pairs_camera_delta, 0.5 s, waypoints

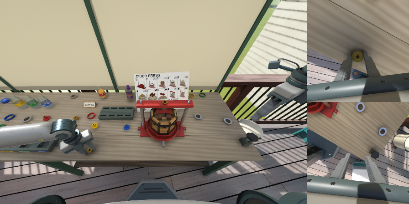R 455 58 439, 0 69 72, 92 -29 27, 49. L -383 295 619, 0 70 72, 82 -41 40, 35. Base. Head -1 46. Camera 664, 0 -69 -72

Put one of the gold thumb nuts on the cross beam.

R: position x=+0 y=+0 z=+0 rotation rx=+0.0 ry=+0.0 rz=+0.0 | L: position x=+4 y=-51 z=-51 grip=-10 | base forward=+0 left=+0 turn_left=+0.0
